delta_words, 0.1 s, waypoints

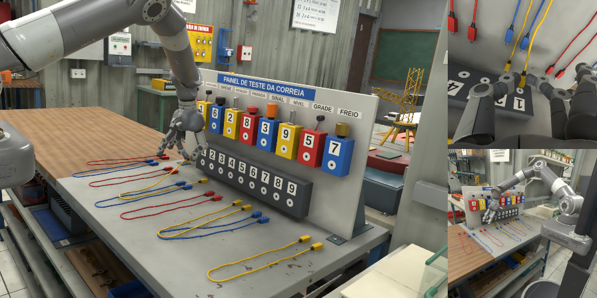R -87 366 1208, 9 98 16, -88 0 47, 7, tips 0 -15 174, 30 107 170, 0 16 176, -30 107 170. Base. Camera 467, 2 27 96, 100 -9 0

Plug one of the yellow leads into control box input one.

R left 21 up 10 near 2 tipaway 6 cw 5 tipleft 2 close 7t500528485i500492504m500458474r500492504 B500500501
